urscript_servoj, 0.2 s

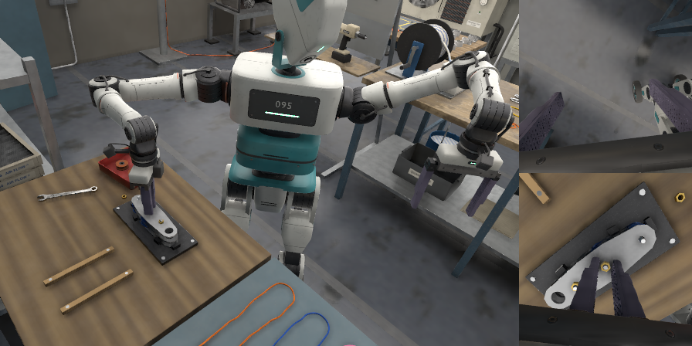R joints 75 73 -70 119 -91 97 130, 382 -337 71, 0 0 -100, -100 -8 0, 19. L joints -12 125 18 96 124 -90 16, 399 429 242, 0 0 -100, 0 -100 0, 128. Torso joints 371. Base. Camera 1155 -7 845, -79 -3 -61, -11 99 9
servoj([1.3039, 1.2800, -1.2160, 2.0704, -1.5888, 1.6888, 2.2697]) # right
rq_move(217) # right
servoj([-0.2010, 2.1740, 0.3180, 1.6817, 2.1639, -1.5708, 0.2718]) # left
rq_move(0) # left
set_torso([0.371])
set_base([0.000, 0.000, 0.0000])

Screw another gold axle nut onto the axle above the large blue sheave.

servoj([1.2925, 1.2759, -1.2035, 2.0749, -1.5974, 1.6962, 1.7958]) # right
set_base([0.000, 0.000, 0.0003])
